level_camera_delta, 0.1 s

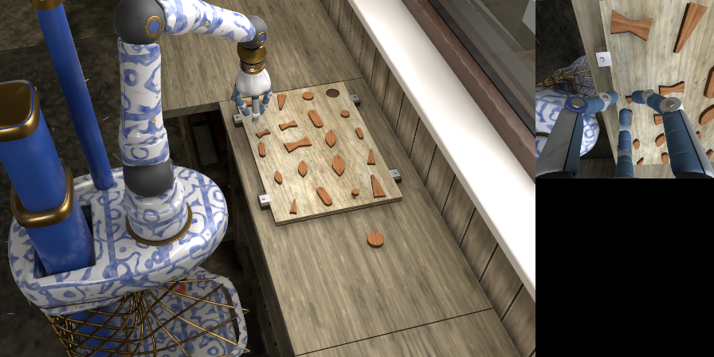R -40 1066 1175, 0 100 -1, 93 0 -36, 24, tips 0 -20 146, 17 10 147, -18 10 147. Base. Camera 1943, 0 75 66, 100 0 0

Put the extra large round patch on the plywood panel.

R513500484500500500513t500491500i508504500m493504500 B500500500
